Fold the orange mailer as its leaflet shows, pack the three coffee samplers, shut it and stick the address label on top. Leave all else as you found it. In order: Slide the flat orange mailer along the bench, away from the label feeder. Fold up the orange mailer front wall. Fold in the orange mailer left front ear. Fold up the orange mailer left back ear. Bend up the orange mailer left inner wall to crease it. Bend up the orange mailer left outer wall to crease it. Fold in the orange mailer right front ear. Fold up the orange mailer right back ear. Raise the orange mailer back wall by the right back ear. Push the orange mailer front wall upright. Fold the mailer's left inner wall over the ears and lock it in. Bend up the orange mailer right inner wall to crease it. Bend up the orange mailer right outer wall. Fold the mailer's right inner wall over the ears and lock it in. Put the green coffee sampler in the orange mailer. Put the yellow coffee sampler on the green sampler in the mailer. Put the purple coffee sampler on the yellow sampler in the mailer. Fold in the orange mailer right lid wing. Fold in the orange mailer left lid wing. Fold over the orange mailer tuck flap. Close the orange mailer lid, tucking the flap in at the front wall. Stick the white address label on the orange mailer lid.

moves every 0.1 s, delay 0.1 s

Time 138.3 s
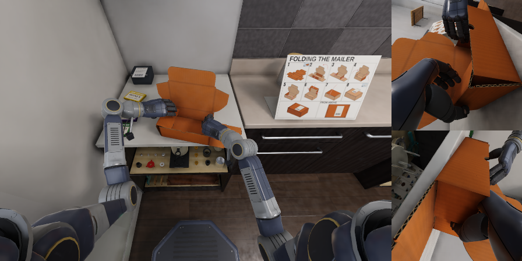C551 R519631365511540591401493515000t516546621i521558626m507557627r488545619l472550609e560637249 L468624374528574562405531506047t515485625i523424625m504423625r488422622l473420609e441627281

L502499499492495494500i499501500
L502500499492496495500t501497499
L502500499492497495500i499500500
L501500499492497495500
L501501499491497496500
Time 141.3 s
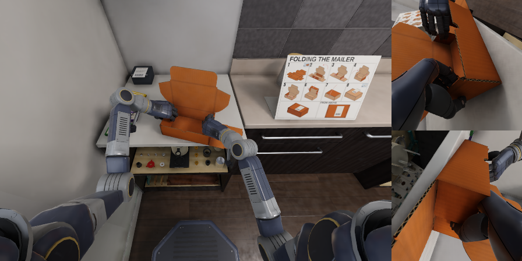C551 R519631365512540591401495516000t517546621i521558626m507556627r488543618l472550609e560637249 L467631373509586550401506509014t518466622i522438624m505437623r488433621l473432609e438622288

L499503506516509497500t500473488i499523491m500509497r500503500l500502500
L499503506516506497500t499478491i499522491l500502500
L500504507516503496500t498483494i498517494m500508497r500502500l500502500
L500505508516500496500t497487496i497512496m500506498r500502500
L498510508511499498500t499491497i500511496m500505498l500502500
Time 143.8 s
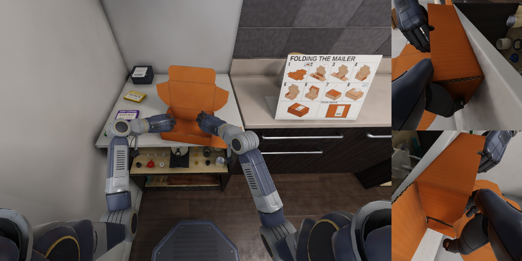C551 R517625364513549586401498516060t515509625i521585625m505585626r488585621l473587609e563636254 L466634366509563577400508505014t513469624i521441625m504439625r487438621l473440609e443634263

R494475496484506506500 Lt502499500i500501500
R488478495484506506500 Lt502499500i500501500r500499500
R483484495484506506500
R479490494484505506500 Lt501499500i500501500
R477494493484505506500
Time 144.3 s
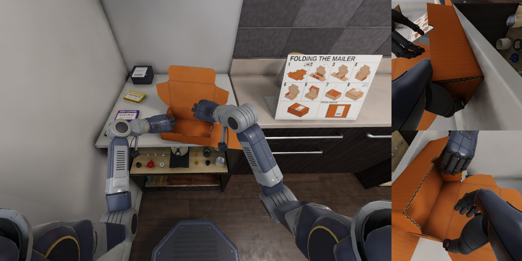C551 R511615361515574565404494529060t515509625i521585625m504585626r488585621l473587609e567628277 L467635366509563577400508505017t515470625i521439626m504438625r487437621l473440609e443634262

R477498494484506506500 Lr500499500
R479505495484506506500
R482512497484505507500
R487518499485505507500
R493521501485506506500 Lr500499500
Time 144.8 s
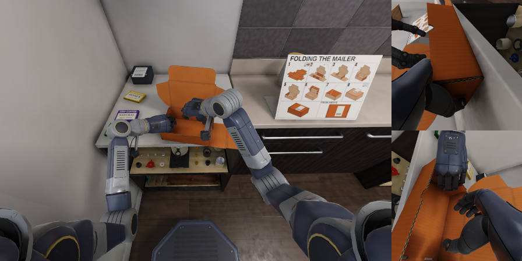C551 R500618357510592538409494540060t515509625i521585625m504585626r488585621l473587609e561622289 L467635366509563577400508505017t515470625i521439626m504438625r487436621l473440609e443634262

R497524503484506506500
R498524504484505506500
R499524503485505506500
R500524503486505506500 Lr500499500
R500522501491503504500 Lt500499500
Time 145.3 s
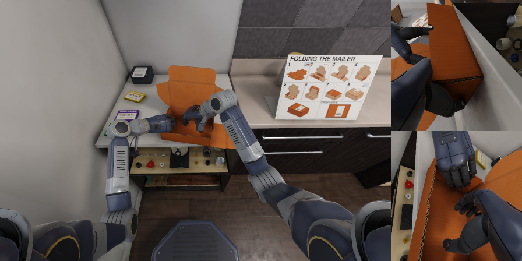C551 R498632358502600508414498551060t515509625i521585625m504585626r488585621l473587609e558621290 L467635366509563577400508505017t515470625i521439626m504438625r487435621l473440609e443634262

R500519500
R500514499 L500501499
R500510499
R501512499
R501515499
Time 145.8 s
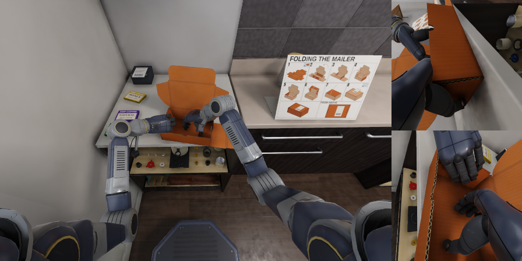C551 R497638359500600503415498553061t515508624i521585625m504585626r488585621l473587609e557623289 L467635366509563577400508505017t514470625i521439626m504438625r487434621l473440609e443635263

R501517499
R502519499
Rt501503500
hold
Rt501504501m499501500
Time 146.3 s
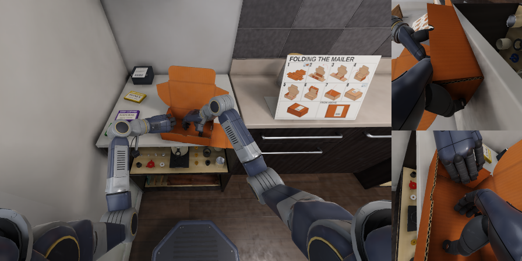C551 R497638360500600503415499553062t515507624i521584625m504584625r488585621l473587609e557622290 L467635367509563578400508505017t514470625i521439626m504438625r487434621l473440609e443635264

hold
Rt500505501 L500501501501501500500
L499498502501506500500
Rt500506501m500501500 L497495503500511501500
L498495508500508501500
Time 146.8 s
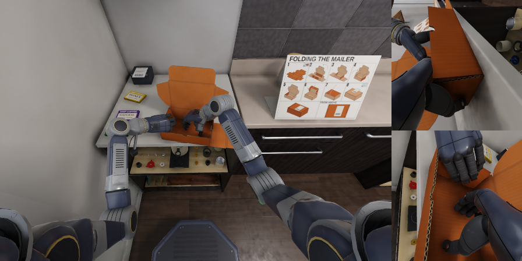C551 R497638360500600502415499553062t515508624i521584625m504584625r488585621l473587609e557622290 L467634367514562577401508512018t515471625i521438626m504438625r487434621l473440609e442634265

L500497513r500499500
L501500516
Rt500506501 L501503516
L500507510i500500499r500503500l500495500
Rt501507501 L499510503
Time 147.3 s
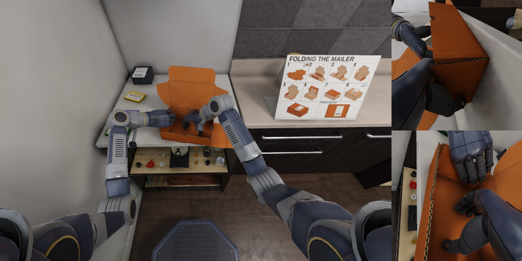C551 R497638360501600502415500553062t515508624i521585625m504585625r488585621l473587609e557622291 L467634373517563576402507516017t515470625i521438626m504438625r487434621l473440609e440631273

L498513501
Rt500504500i500497500m500499500 L498516502
Rt501507500i500495500m500498500 L498519502
Rt501512499i500492500m500496500 L498521502
Rt501511500i500493500 L498521503
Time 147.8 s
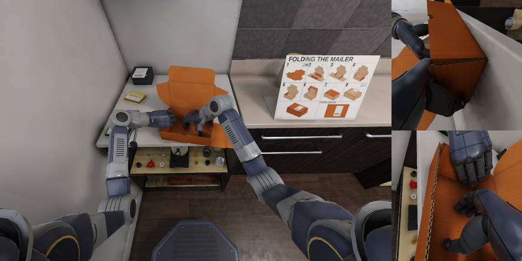C551 R497638360501600502415500553059t515510624i521585625m504584625r488585621l473587609e557622291 L466635374516564575401507515017t515470625i521437625m504438626r487437621l473435609e440631274

Rt501508500i500495500m500499500
Rt501505500i500497500m500501500 L498519503
Rt501503500i500499500 Li500502500
Rt501502500i500501500m500502500 L498518503t500494500i500501500m500505500r500503500l500505500
Rt501502500i500501500 L498513503i500500499r500504500
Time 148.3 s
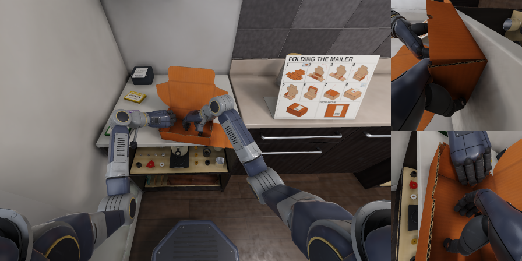C551 R497638360500600503415499553057t514510624i521582625m504582625r488585621l473587609e557622291 L466635374515566574401506514017t515469625i521437626m504438626r487437621l473435609e440631275

Rt501501501 L497509503t500498500i500501500m500501500r500505500l500506500
L497505504t502485495i500508498m501504498r500505500
L497502503t503471487i499516495m501508496r500505499
L497502503t505462480i499520492m501511494r501505498
Lt504464481i499515494m500508496r501506498
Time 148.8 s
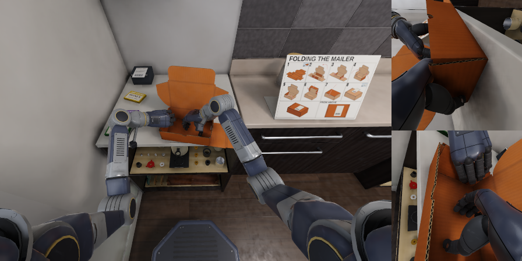C551 R497638360500600502415499553058t515509624i521581625m504583625r488585621l473587609e557622290 L466635373515565575401506514006t516464624i521444624m504443624r487442622l473442609e440631274

Lt503464481m500507497l500503499
Rt500502500
Lr501506498
L499505502
Rt500502501 L499509502
L498513502r500506497
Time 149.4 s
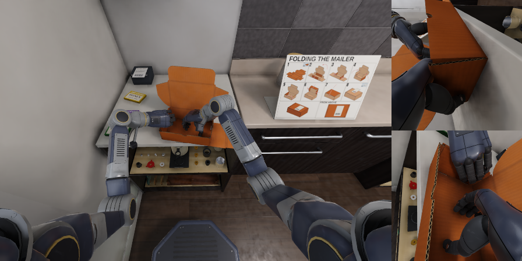C551 R497638360500600503415499553059t515508623i521581625m504583625r488585621l473587609e557622290 L466635374514565575401505514004t516464624i520445624m504444624r488443622l473442609e440631274

L498517502t502464481
Ri500503500 L498520502t504464480i500515493m500508496r500505498
R500519500 L498523502t504464481r501504498
L498526502
L498528502
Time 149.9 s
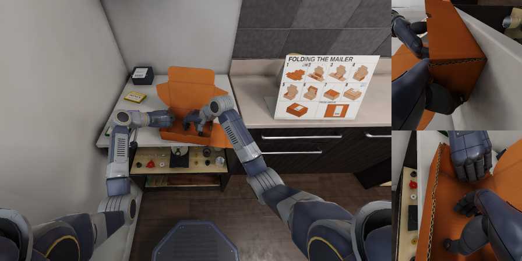C551 R497638360501600503415499553058t514510624i521582625m504584625r488585621l473587609e556623291 L466635374513565575401505513004t515463624i523446624m504444624r488443621l472442609e440631274

L498529502i497514494
hold
hold
L499527503t504471486i499511495m501506497r500503499l501502500
L499525503t503477491i500507497m501504499r500502499
Lt503481493i500505498m501503499r500501500
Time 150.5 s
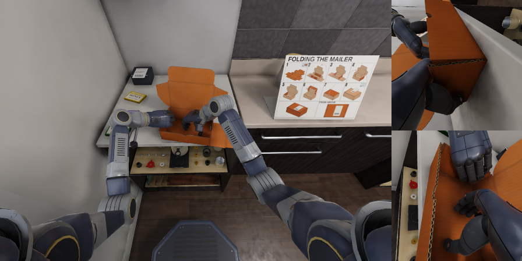C551 R497638361501600503415499553058t514510624i521583625m504584625r488585621l473587609e556622292 L466636375513566574401505513004t514463624i520445624m504444624r488443621l472442609e439631275

L498526503t503484494i500504498m500502499
L498527503t502486495i500503499m500501499r500501500
L498528503t502488496i500502500
Lt502489497i500501500m500501500
L498528503t502490497
Lm500501500
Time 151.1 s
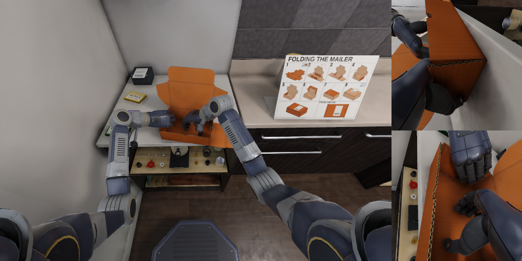C551 R497638361501600503415499553058t514510624i521583625m504584625r488585621l473587609e556622292 L466636375513566574401505512006t514465624i521444624m504443624r488442621l472442610e439631275

L498528503i500501500
Lt502491498
hold
R500516501 Lr500501500
R500500501t501494502i500506502m500506501r500506501l499505499e505501498
R500483500500501501500t501485501i500512502m500514501r500513501l499511496
R499473497502508502500t501480499i500519499m500520500r500517500l500514494
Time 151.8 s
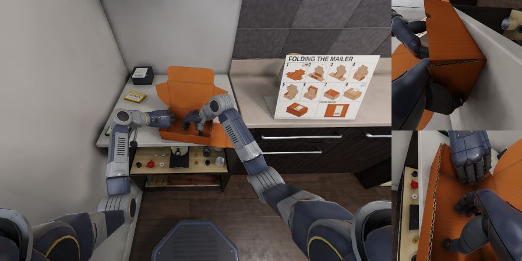C551 R497636360501600502415500553065t514508625i521588626m504587626r488588622l472590609e557622292 L465636374513567573401505513006t514464624i521444625m504443625r488442622l472443610e439631275

R498512503499499499500t501482497i500513498m500516499l500512495 L500502502500500500500t502492497i500501499
Rt501486497i500509498r500509499l500508496 L501499501r500501500
Ri500504499r500506500 Lt502491497i500503499m500502499
Rt500499499 Lm500501500
R501499497t500503501m500501500r500501500
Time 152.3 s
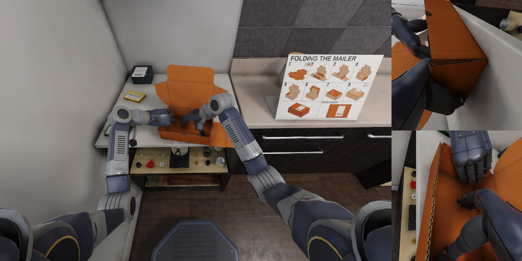C551 R497637358501600501415501553096t516484622i521606624m504606625r488607622l472603603e558621290 L466636373512569571401504512006t515465624i521444624m504443625r487442622l473443610e440630274

R501498499 L500504498505502498500t500490498r500502499
R500493500 L499507498508504496500
R500486500 L498510498509504496500
R499480500 L499514498507503497500t501491497m500502499
R498477499500504500500t499500500 L500517499i500503499
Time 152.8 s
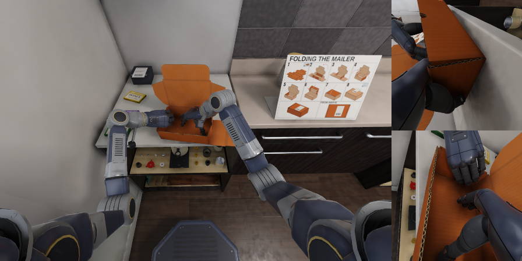C551 R497633359501600501415500553096t516488623i521606624m504606625r488607622l472604603e557620292 L465635373517563576402507516006t516464625i521443625m504442625r487443622l473444609e439631273

R496476497501511501500
R494475494502516501500
R494475493502518501500
R495477494501518501500
R500479494501518501500
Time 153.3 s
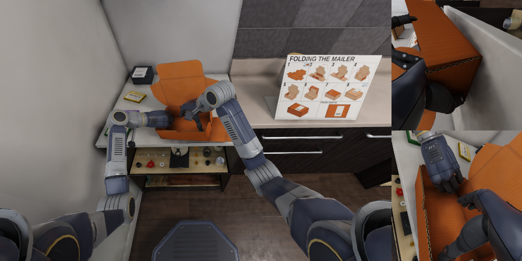C551 R495619356500600504431498573096t515488623i521606624m504606625r488607622l472604603e555618295 L465636374518564575402508517006t516463624i521442625m504443625r487444621l473444609e439630274

R506482494502517501500
R512488494501517501500
R514494493501518501500
R515498493501518500500
R516500493501518500500
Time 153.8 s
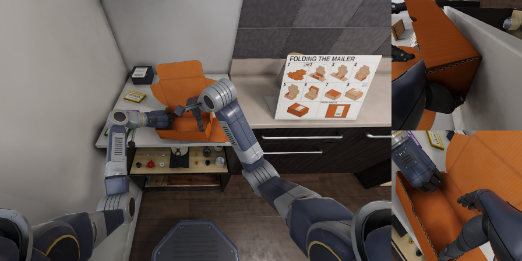C551 R500611353500600507460494591096t514491624i521606624m504606625r488607622l472604603e553618295 L465636374519564575402508518006t516463624i521442625m504442625r487444621l473444609e439630273

R516502494501518501500t502495498
R515505495501518501500t502493498
R514508496501517500500t501491497
R514511497501517500500t500490497
R513514497501518500500t499489496
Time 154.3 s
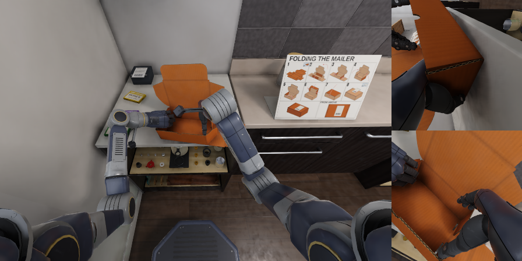C551 R509613351500600510493490599096t517493625i521606624m504606625r488607622l472604603e553622290 L466636373518564574402507518006t516462624i521441625m504441625r487442622l473444609e439630274

R511514498500516500500t498489496
R507512499500512500500t497489496
R504509500500507499500t496490496 L495513500
R501506499500503499500
Rt495492496
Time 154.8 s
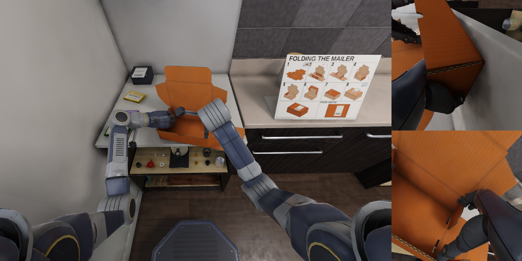C551 R514618351501599511517489598096t518487623i521606624m504606625r488607622l472604603e552625286 L466636373517564575402506517006t516463624i521442625m504441625r487441622l473442610e439631273

hold
Rt495493497
R498502499t494493497
R498501501e503498504 L496512500t501486495i499508497m500505498
R496497505 L500510498506501498500t503474488i499514494m501509496r501504498l500502499
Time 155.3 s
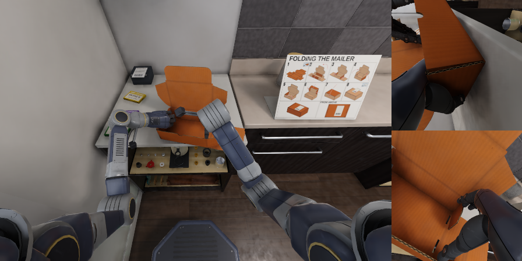C551 R514618351501599512518488598096t516487623i521606624m504607625r488607622l472604603e552625286 L466636373517564575402506517006t516463624i521442625m504441625r487441622l473442610e439631273

R496491507t495493497 L503509497506501499500t505464481i499519492m501512495r501506498l500503499
R497484506 L505509496506501499500i499519492
R499483504t499498499 L505509496506500500500r500504498
R500490502t503504502 L505509497506500500500r500505498
Rt504507503 L504509499506499500500t505464480
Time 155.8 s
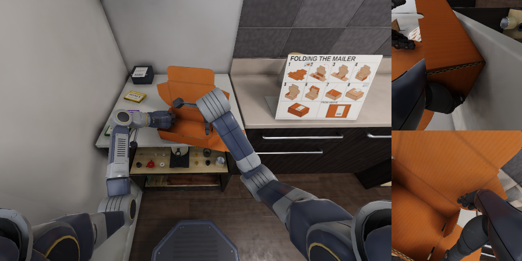C551 R514611354502599511517489598096t511481620i521606624m504607625r488607622l472604603e552621292 L467636373515564575401503517004t515463624i521444625m504443625r487442621l473443609e440631272

L503509500505498499500r501504498
L502509501505498498500
hold
L502509501505498498500
hold
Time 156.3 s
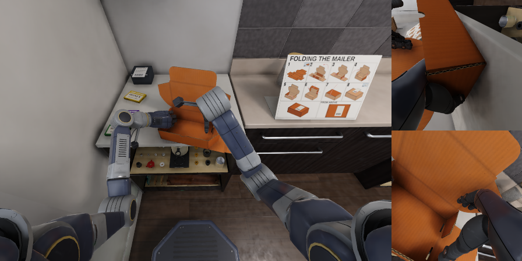C551 R514611354502599511517489598096t515487623i521606624m504607625r488607622l472604603e552620293 L467636373512564576401501515004t516462624i521445625m505443625r488442621l473443609e441631272

L503509501
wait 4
R500500500
hold
hold
Rt500511501i500494501m500493500r500493500l500495503 L502505499505500498500t502477490i499511495m500506497r500502499l500502500
Rt500517501i500488501m500487500r500488500l500490505 L501503497504501498500t500496499i500502500m500501500r500501500l500501500
Rt500515501i500487501m500488500r500488500l500490505 L501502497t500501500i500499500m500499500r500499500l500499500
Rt500513500i500488500m500488500r500489500l500490504 Lt500502500i500497500m500497500r500497500l500498500
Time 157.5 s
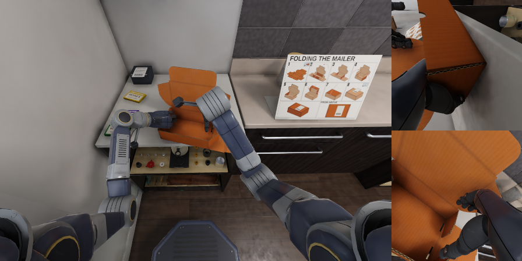C551 R514611354502599511517489598087t515497624i521599625m504600625r488600622l472599605e552620292 L467636372512564576401501515005t515464624i521444625m504443625r488441621l473442610e441631272

R500499498t500513500i500489500m500488500r500488500l500489502 Lt500502500i500496500m500496500r500496500l499495500
Rt500513500i500489500m500488500r500488500l500489501 L500503498503501499500t500506499i500493500m500494500r500493500l500494500
Rt500512500i500489500m500488500r500488500l500489500 L498502499502507496500t500515499i500485500m500487500r500490500l500488500
Rt500510500i500488500m500488500r500488500l500489500 L495500500502511493500t500525499i500478501m500480500r500484501l500480500
Rt500504500i500492500r500492500l500496500 L495497499503508494500t500526499i500481501m500484500r500481500l499481500
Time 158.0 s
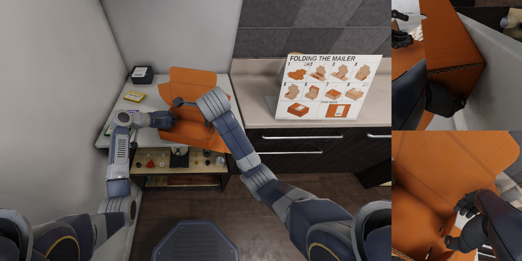C551 R513611353502599511517489598048t515517624i521580626m504581625r488581622l472581609e552620292 L467635372517563576402504519022t515472624i521435625m504435625r488434621l473434610e440631272

Rt501507499i500495499m500498500r500494500l500496500 L498494497t500513500m500488500r500487500l499486499
Rt501500500i500497500m500498500l500497500 L498487491498499500500t500502501i500496500
Rt500506499i500495499m500498500r500497500 L497480484493497502500r500498500
Rt501519495i500488498m500493499 L497477482491497502500
Rt500502500i500498500m500499500 L498477483490496502500
